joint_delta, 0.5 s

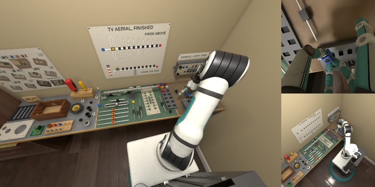R joints 44 29 99 0 52 117, 457 -377 101, 0 0 -100, -95 -32 -1, 18, tips 0 -18 145, 92 -30 144, 6 15 144, -6 15 144, -92 -30 144. Torso joints 665. Base. Camera 17 167 758, 63 -14 -77, -23 -97 0

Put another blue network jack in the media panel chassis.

R560515514498469661501t500538467i498500500m495468478r504469480l503501501 B500500500
